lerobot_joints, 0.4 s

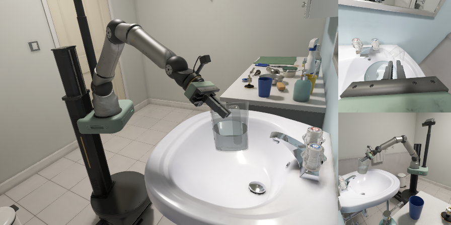R joints 35 38 -4 78 -1 5 -12, 669 -486 1049, 67 -55 -51, -51 -83 23, 10. Torso joints 455. Base. Camera 626 -1073 1319, -18 90 -40, 98 16 -10
{"j1.pos": 34.6, "j2.pos": 37.6, "j3.pos": -4.1, "j4.pos": 77.9, "j5.pos": -1.0, "j6.pos": 5.1, "j7.pos": -11.6, "grip.pos": 9, "t1.pos": 454.9, "forward.pos": 0.0, "left.pos": 0.0, "turn_left.pos": 0.0}

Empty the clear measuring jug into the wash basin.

{"j1.pos": 27.8, "j2.pos": 40.7, "j3.pos": -16.7, "j4.pos": 80.9, "j5.pos": -1.5, "j6.pos": -11.8, "j7.pos": -13.8, "grip.pos": 0, "t1.pos": 455.2, "forward.pos": 0.1, "left.pos": 0.2, "turn_left.pos": 0.0}
